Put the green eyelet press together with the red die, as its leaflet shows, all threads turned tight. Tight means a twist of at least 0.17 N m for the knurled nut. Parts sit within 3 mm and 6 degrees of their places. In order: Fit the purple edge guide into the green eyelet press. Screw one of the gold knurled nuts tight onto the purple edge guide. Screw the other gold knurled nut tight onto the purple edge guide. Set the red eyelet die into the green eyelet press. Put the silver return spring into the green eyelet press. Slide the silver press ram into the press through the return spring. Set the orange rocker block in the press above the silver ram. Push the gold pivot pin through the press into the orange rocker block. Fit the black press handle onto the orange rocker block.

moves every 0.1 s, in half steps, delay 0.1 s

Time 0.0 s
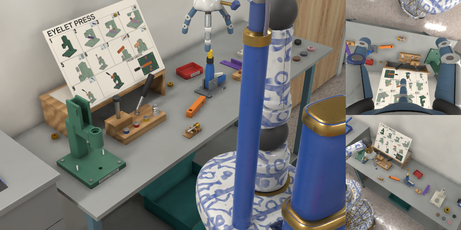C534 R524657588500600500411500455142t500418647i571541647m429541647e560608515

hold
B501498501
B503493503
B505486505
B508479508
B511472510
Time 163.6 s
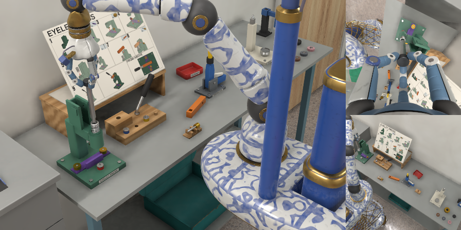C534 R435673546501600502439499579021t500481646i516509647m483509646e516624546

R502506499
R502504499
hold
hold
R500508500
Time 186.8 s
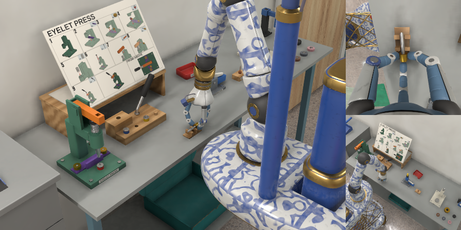C534 R518752605490599490472507596020t500482647i516510647m486508647e542618576

R500502500t500503499i496497498m502499499
Rt500507497i492495495m506497496
Rt500511496i488493493m509495494
Rt500512495i487492492m510494494
Rt500511495m507496496
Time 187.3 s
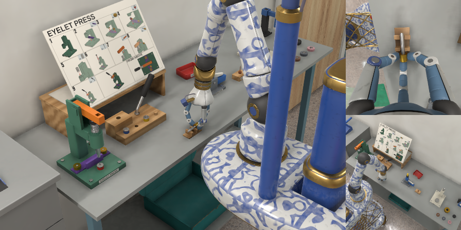C534 R518752605490599490472507596012t500483647i514509647m492505644e543618576

Rt500510495i488491493
hold
hold
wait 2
R500496500
R500488500i489490494
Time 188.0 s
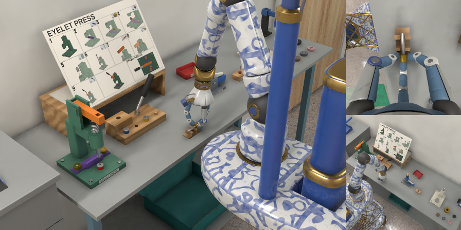C534 R518752605490599490472507596011t500484646i514509646m493504644e542618576

R496474499t500509496i491491495m504497497
R488460496t500507497i494492496m503498498
R468448488498500501500
R444442479t500508496i492491495m504497498
R417436470499498503500t500509496i491490494m506497497
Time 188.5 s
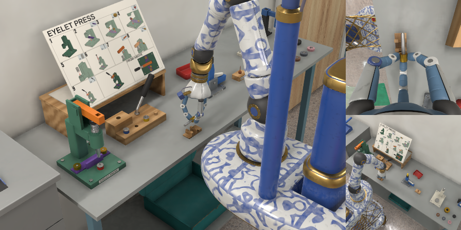C534 R514743603490599490472507596012t500484647i514509647m492504644e545615570

R400434463499498503500t500510495i490489493m507496496
R395434461496498501500
R393432461496498501500
R393434461497498503500
R391432460
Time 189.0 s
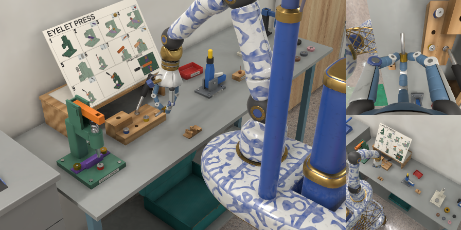C534 R488726593490599488470508595011t500484646i514509646m493504644e543612560

R391434460497498503500
R393434461
R393432461
R393434461
R402444462
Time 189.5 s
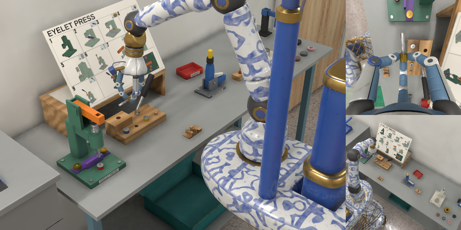C534 R462710584489598487470509595011t500484646i514509646m493504644e535614558

R415456464
R435474466
R456492471
R474500481
R488502489
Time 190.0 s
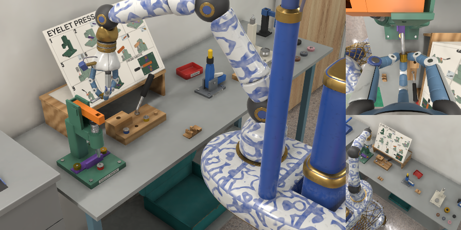C534 R441701574488598487469509595011t500484646i514509646m493504644e525619557

R494502496t500511495i491489494m505496497
hold
hold
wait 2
R499500498500504500500
R498500494500510500500
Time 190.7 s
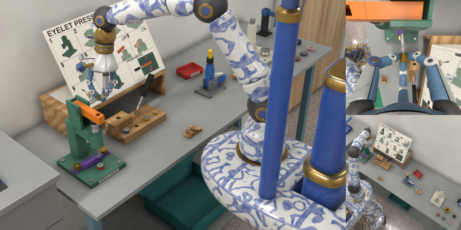C534 R440701573488598487469509595011t500484646i514509647m493504644e523620557

R495500493498512501500
R493500492
R493500492
R493500492t500508496i494491496m502499499
R493498492
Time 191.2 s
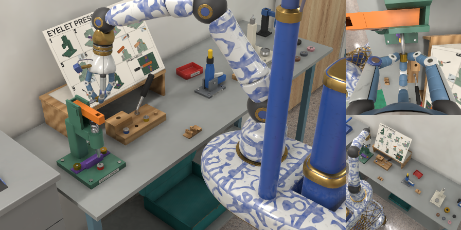C534 R438701571487598487475510596011t500484646i514509647m493504644e523620557

R491500493
R493500492
R493500492
R493498492
R493498492
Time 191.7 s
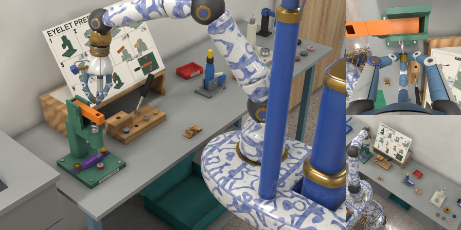C534 R436701569487598487475510596012t500484646i515509647m493505644e522621556

R493498492
R493500492
R493500492
R493500492
hold
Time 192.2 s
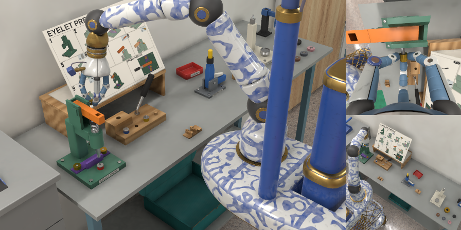C534 R434701567487598487475510596012t500484646i515508647m493505644e520622556

R497498497
hold
R500500500
hold
Rt500504498i496496498m501499499
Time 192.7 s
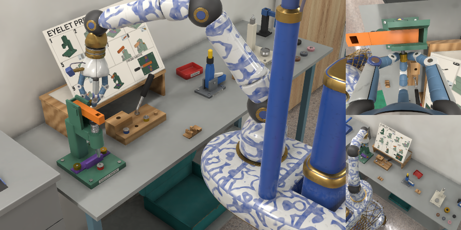C534 R434701566487598487475510596012t500484646i515508647m493505644e520622555

Rt500499500i499500500m501500500
R503500501i501500500m499501500
R504500505t500499500i502501500m498501500
R506500506t500498500m497501500
R510498509t500497499i502501499m497502500
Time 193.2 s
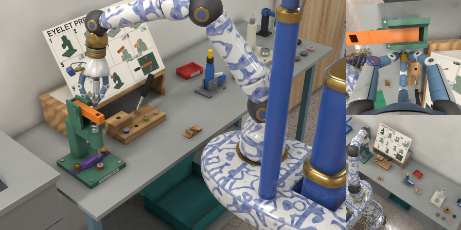C534 R434701567487598487475510596016t500482647i517510647m491505644e520622555

R515498514t500492500i506504500m489506502
R523498517t500489500i510505500m485509502
R530498513
R537498502m491505501
R531498491502500499500
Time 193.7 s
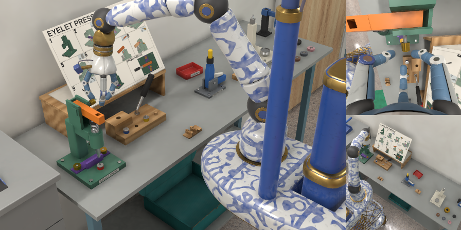C534 R440701570487598487475510596041t500470646i525514647m477514646e524620556

R519498483
R505500479
R493498479
R487498481
R486498484
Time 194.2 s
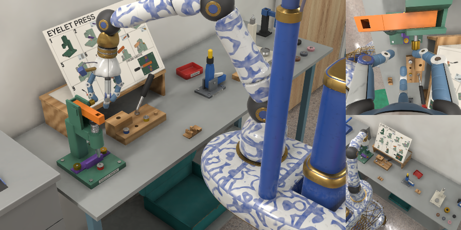C534 R442701566487598488475509597045t500470646i527515647m474515646e527617554

R490498489
R493498492
R496500495
hold
R499500496i502499500
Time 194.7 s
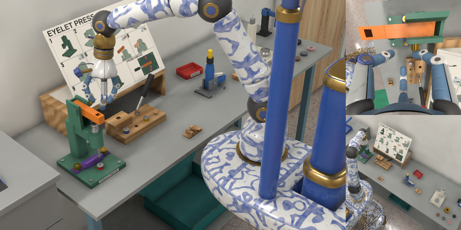C534 R440700564487598488476509597044t500470646i525516647m474515646e526618553

hold
Ri503498500
hold
Ri504497500
Ri505497500
hold
R501498502i505496500
R506496506i506496501
R519494517
R537494534i504498501
R556496552i499501500
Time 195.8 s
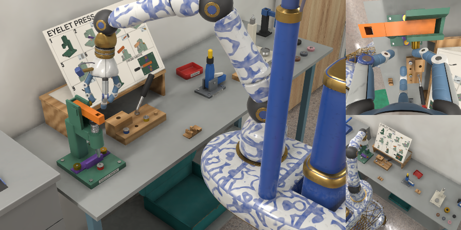C534 R441700564487598488476509597045t500470646i528514646m474515646e527617553

R573498568i497502500
R579498580499498503500
R580500590497492503500i498501500
R579502599494484508500
R571504605493476515500
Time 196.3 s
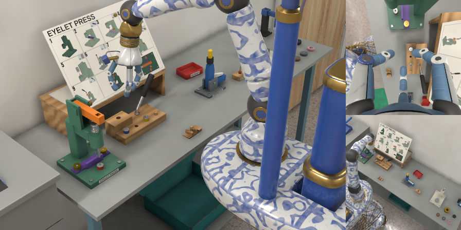C534 R460699583485598486473509596045t500470646i527515647m474515646e539613556

R563502607490468520500
R556504612490464525500
R547504617491462529500
R542506619492462530500
R533512620492462530500
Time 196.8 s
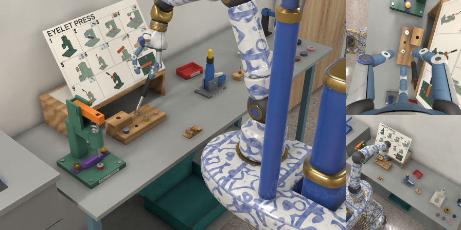C534 R476700611472592472446509584045t500470646i527515647m474515646e542615569

R528520615494466530500
R518532600497472527500
R507542574497478522500
R494546544499486515500
R488542515501494508500
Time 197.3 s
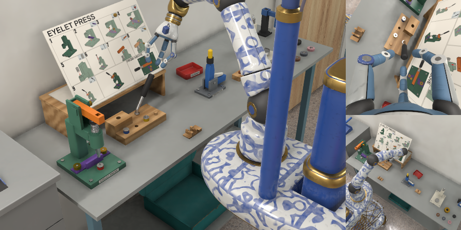C534 R481706638461581457424497565045t500470646i527515647m474515646e540630594

R489530498501498504500
R491518493
R494510496
hold
hold
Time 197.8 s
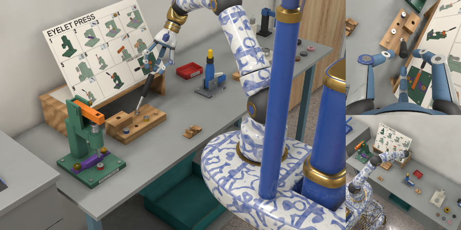C534 R479713639459580456422494562045t500470646i527515647m474515646e539634598

hold
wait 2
R496508495t500505500i495498500m504498500
R490520491
R484534484t500505500i495498500m504498500
R478542480t500505500i495497500m504498500
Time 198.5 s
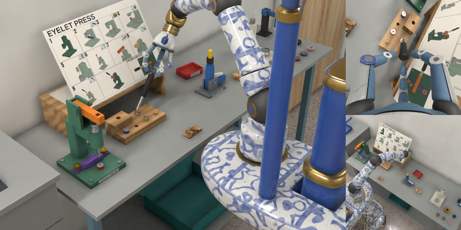C534 R478715638459580456422494563038t500473646i524514647m476514646e538634598

R477544476t500505500i495497500m504498500
R477542476t500505500i495497500m504497500
R483534481t500505500i495497500m504497500
R489524487t500505500i495497500m504497500
Rt500505500i495497500m504498500
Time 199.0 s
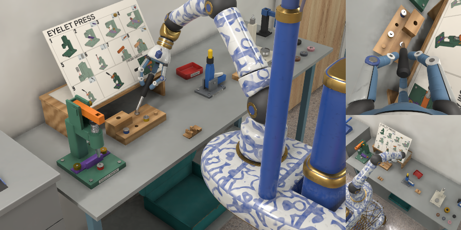C534 R473726632459580456422495562024t500480646i517510647m482511646e535636598

Rt500499500i499500499m504498500
R500500500t500501499i497498498m501500499
Rt500510496i486492493m511494494
Rt500519491i476486486m520488487
hold
Rt500516492m520489488
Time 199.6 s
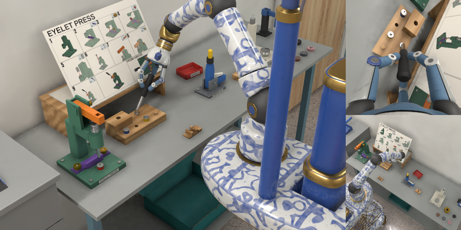C534 R472728632459580456422495562017t500484646i515509647m485508646e535637598

R500492500
R500484500i479487486
R500468500t500517491i477486485m521488487
R502454499t500516491i479486486m520489488
R499440490499504498500
R496430476501510496500t500516492
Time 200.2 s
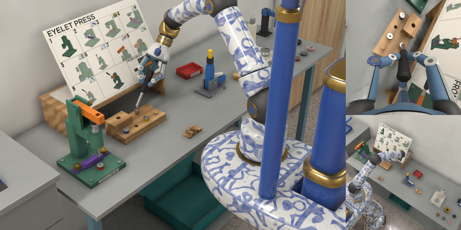C534 R472722631459580456422495562017t500484646i515509647m485508646e535634597

R491426450501520491500t500517491i478485485m521489487
R486426429504530488500t500519490i475484483m524487485
R481428409505538485500t500521488i473483480m526486482
R478430395505544485500t500522487i471482479m527485481
R481434390504548486500
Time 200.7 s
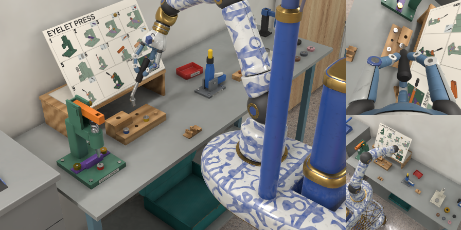C534 R469706621458584465434498575017t500484646i515509647m485508646e540619577

R481436390504548488500
R479436391503548490500
R478436389504550492500
R478438389504552494500
R478438389504552499500
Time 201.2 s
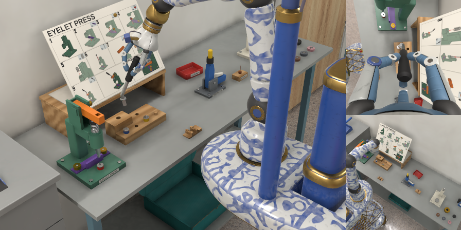C534 R464689593457589488471499596017t500484646i515509647m485508646e554609550

R478436389504552501500
R479438391503552503500
R476438390504552505500
R476438390505550509500
R477440392504550511500
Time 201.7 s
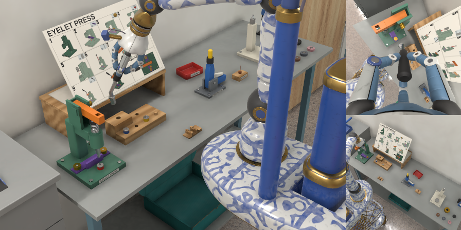C534 R457671561457589515521494597017t500484646i515509647m485508646e564608540

R477446393505550513500
R478464408503542514500
R483484428503534514500
R490504455501522508500
R495518474501512504500
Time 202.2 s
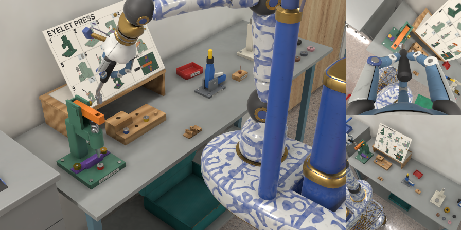C534 R452660537458584535557494582017t500484646i515509647m485508646e556608540

R497520491
R499514498
R501506502
hold
hold
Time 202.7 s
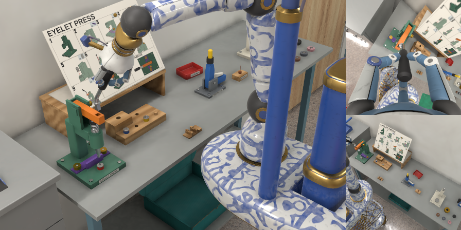C534 R451663533459583538562495579017t500484646i515509647m485508646e553608540

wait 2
R500502500501502502500i472481479m527486481
R500506500
R502510499503500501500
R502510499503498501500
R499510498
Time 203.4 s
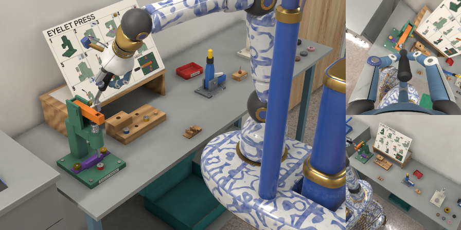C534 R451664533458582538562495578017t500484646i515509647m486508645e553608540

R500510500
R500510500502500499500
R500510500
R500510500
R500510500
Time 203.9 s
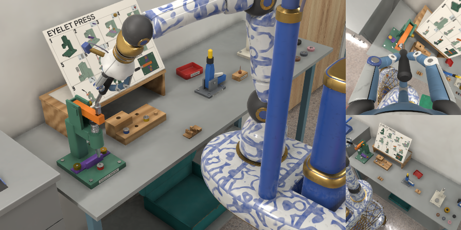C534 R451667533458582540562494579017t500484646i515509647m486508645e552609540

R500510500
R500498500
R499494503
hold
hold
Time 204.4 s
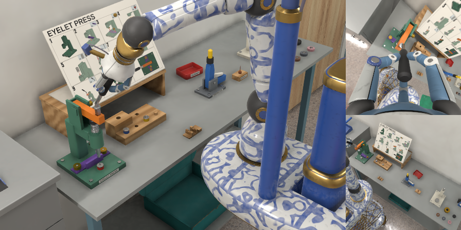C534 R451668533458581540562494579017t500484646i515508647m486508645e552609540

hold
hold
R502494499
R502490499
hold
R500496500
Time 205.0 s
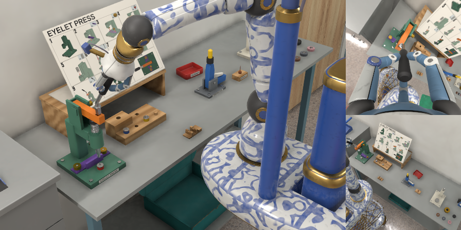C534 R451667533458582539562494579017t500484646i515508647m486508645e552608540

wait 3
R501498502
R501500502499502503500
R501502502
R501506502
R501510502
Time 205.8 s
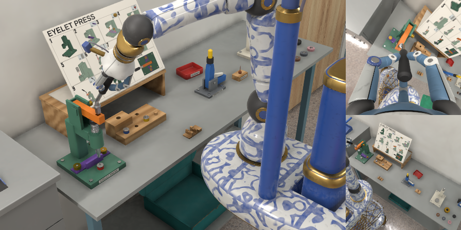C534 R451667533457581539562495578017t500484646i515508647m486508645e553608540

R500510500
R500510500
R500498500
R499496503i471483479m526485482
hold
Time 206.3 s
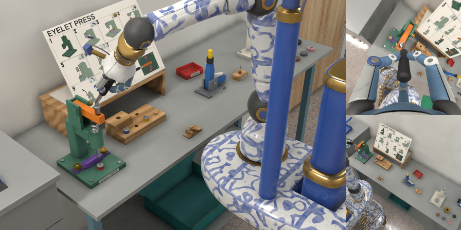C534 R451669533457581540562495578017t500484646i515508647m486509645e553608540

hold
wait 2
R500496500
R500492500
R500492500
hold
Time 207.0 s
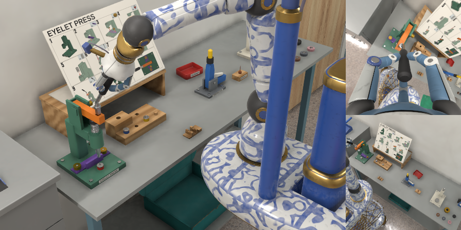C534 R451668533457581539562495578017t500484646i515509647m486508645e553608540

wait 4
R502498499
R502502499
R502506499
R500510500
R500510500
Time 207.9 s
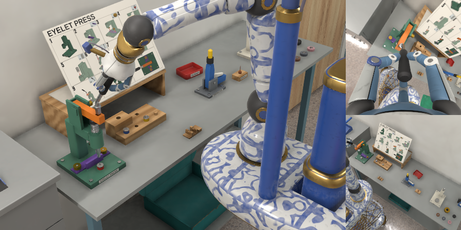C534 R451668533457581539562495578017t500484646i515509647m486508645e553608540

R500510500
R500508500
R500510500
R502510499
R502510499
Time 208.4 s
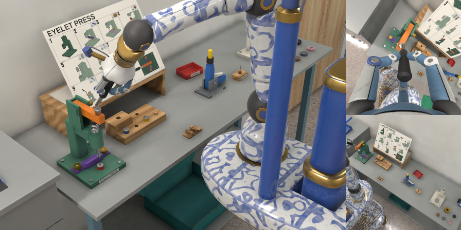C534 R451671533457581539562495578017t500484646i515509647m486508645e552609540

R500508500
R500510500
R500510500
R500506500
R500502500
